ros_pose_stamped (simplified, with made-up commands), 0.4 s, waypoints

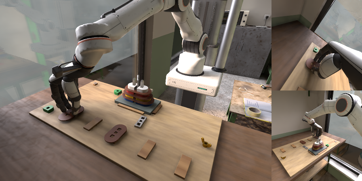R 752 -268 42, 1 -2 -100, -1 -100 2, 30, tips 21 42 177, 29 92 178, 6 95 178, -18 87 173, -39 90 155. Base. Camera 1054 184 380, -77 -44 -47, -51 86 1
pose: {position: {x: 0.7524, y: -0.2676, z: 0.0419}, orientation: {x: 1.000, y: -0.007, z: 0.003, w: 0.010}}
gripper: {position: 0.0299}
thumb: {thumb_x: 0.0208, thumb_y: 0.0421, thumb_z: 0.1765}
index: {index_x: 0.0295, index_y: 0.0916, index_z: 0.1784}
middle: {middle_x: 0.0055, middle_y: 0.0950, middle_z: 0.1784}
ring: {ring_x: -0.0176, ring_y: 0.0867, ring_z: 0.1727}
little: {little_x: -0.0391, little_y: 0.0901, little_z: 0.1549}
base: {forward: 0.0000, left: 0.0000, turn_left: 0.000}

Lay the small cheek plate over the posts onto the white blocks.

pose: {position: {x: 0.7461, y: -0.2622, z: 0.0714}, orientation: {x: 1.000, y: -0.011, z: 0.002, w: 0.007}}
gripper: {position: 0.0152}
thumb: {thumb_x: 0.0226, thumb_y: 0.0565, thumb_z: 0.1730}
index: {index_x: 0.0290, index_y: 0.0826, index_z: 0.1761}
middle: {middle_x: 0.0057, middle_y: 0.0901, middle_z: 0.1769}
ring: {ring_x: -0.0176, ring_y: 0.0871, ring_z: 0.1726}
little: {little_x: -0.0390, little_y: 0.0899, little_z: 0.1554}
base: {forward: 0.0003, left: 0.0008, turn_left: 0.000}
